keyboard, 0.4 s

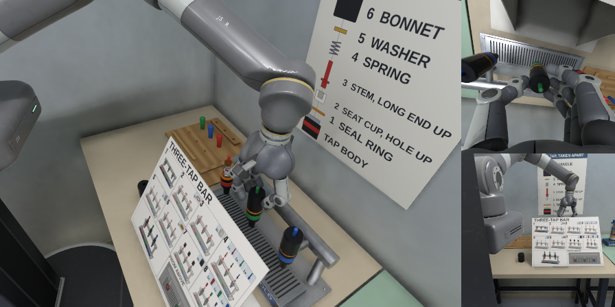R 95 486 430, -5 100 5, -66 -7 75, 36, tips 0 -28 176, 30 23 177, 0 31 178, -30 23 177. Camera 703, 4 65 76, 100 -6 0

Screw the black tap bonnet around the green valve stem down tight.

> a2 s1 e47 x15 index 0 -1 0 ring 0 -1 0
